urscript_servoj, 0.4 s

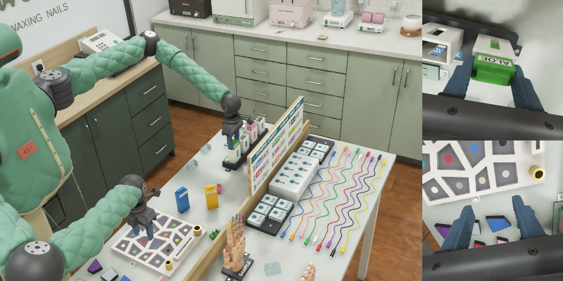R joints 93 31 -116 129 -104 70 23, 513 -22 149, 0 0 -100, 98 -21 0, 50. L joints 83 79 -103 104 83 -70 13, 654 598 119, 0 0 -100, -23 -97 0, 47. Torso joints 830. Base. Camera 1162 -902 1246, -31 76 -57, 94 32 -9
servoj([1.6293, 0.5344, -2.0177, 2.2569, -1.8120, 1.2206, 0.3986]) # right
rq_move(138) # right
servoj([1.4447, 1.3792, -1.8020, 1.8088, 1.4546, -1.2270, 0.2246]) # left
rq_move(145) # left
set_torso([0.830])
set_base([0.000, 0.000, 0.0000])

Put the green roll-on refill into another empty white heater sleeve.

servoj([1.6294, 0.5335, -2.0174, 2.2555, -1.8104, 1.2209, 0.3978]) # right
servoj([1.4430, 1.3782, -1.8028, 1.8066, 1.4557, -1.2250, 0.2232]) # left
rq_move(101) # left
set_base([0.000, 0.000, -0.0003])
